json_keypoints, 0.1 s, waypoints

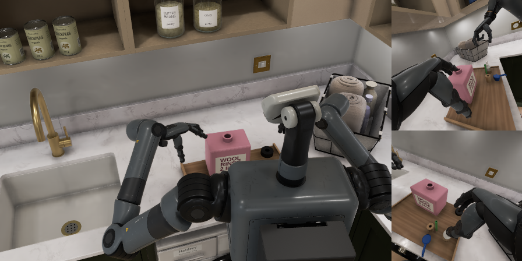R 494 -116 1158, -12 37 -92, 96 27 -2, 56, tips 17 10 124, 27 83 125, 6 83 125, -13 40 67. L 470 228 1149, 0 -45 -89, -69 65 -33, 96, tips 17 13 122, 29 -106 123, 6 -107 125, -18 -107 121. Camera -619 228 2108, 78 -1 -63, -4 -100 -3
{"right": {"points": [508.7, -161.3, 1268.6, 457.7, -126.4, 1159.0, 531.1, -106.2, 1157.6], "thumb": [17.2, 10.2, 123.6], "index": [26.8, 82.8, 124.8], "middle": [5.6, 82.9, 124.6], "ring": [-13.1, 40.4, 67.1]}, "left": {"points": [470.1, 282.2, 1255.7, 429.9, 265.3, 1129.8, 509.8, 190.3, 1167.7], "thumb": [17.0, 12.7, 122.0], "index": [29.1, -106.0, 123.5], "middle": [5.6, -106.9, 124.6], "ring": [-18.0, -107.0, 121.0]}}

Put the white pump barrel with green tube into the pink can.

{"right": {"points": [507.8, -161.7, 1188.6, 457.7, -126.2, 1078.7, 531.1, -106.5, 1077.9], "thumb": [17.1, 10.4, 123.6], "index": [26.6, 83.4, 125.2], "middle": [5.6, 82.2, 124.6], "ring": [-13.0, 40.4, 66.9]}, "left": {"points": [470.9, 282.3, 1256.0, 430.6, 265.4, 1130.1, 510.6, 190.4, 1168.0], "thumb": [16.8, 12.6, 122.0]}}
